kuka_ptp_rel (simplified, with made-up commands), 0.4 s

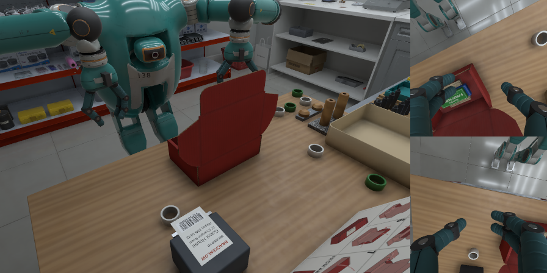R joints 79 82 -50 125 98 -95 -40, 386 -259 984, 1 0 -100, -22 97 0, 40, tips 0 -29 145, 12 28 146, -12 27 147. L joints 90 57 -57 108 92 -100 -50, 453 147 983, 1 0 -100, 49 87 0, 75, tips 0 46 146, 12 -46 147, -12 -45 147. Torso joints 456. Base. Camera 1027 -401 1335, -66 48 -58, 59 80 -2

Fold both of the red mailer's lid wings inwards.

R: PTP_REL {A1 5.36, A2 -10.07, A3 -0.60, A4 -9.32, A5 -2.10, A6 -5.16, A7 -23.63}
R: GRIP(39.1)
L: PTP_REL {A1 2.23, A2 -1.43, A3 0.61, A4 -5.65, A5 -0.03, A6 -1.98, A7 -22.30}
L: GRIP(54.8)
L: SET_thumb({thumb_x 0.0, thumb_y -8.3, thumb_z -0.8})
L: SET_index({index_x 0.0, index_y 6.9, index_z -0.5})
L: SET_middle({middle_x 0.0, middle_y 7.2, middle_z -0.5})
SET_base({forward -0.3, left 0.0, turn_left -0.02})
